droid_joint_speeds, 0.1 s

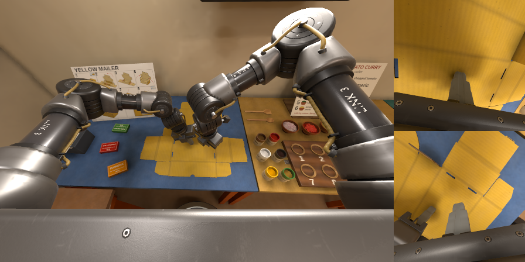R joints 103 -2 -116 116 -70 -4 69, 423 -54 106, 16 -11 -98, -69 -72 -3, 0. L joints 81 17 -106 97 -52 -6 -15, 482 31 15, 0 -35 -94, -2 -94 35, 0. Torso joints 739. Base. Head 0 54. Camera 120 0 625, 58 0 -81, 0 -100 0

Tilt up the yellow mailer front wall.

[-0.02, -0.13, 0.14, 0.46, 0.22, 0.11, 1.99, 1.00, 0.01, -0.01, 0.00, 0.00, -0.01, 0.01, 0.01, 1.00, -0.005, 0.000, 0.000, 0.00, 0.00, 0.00]
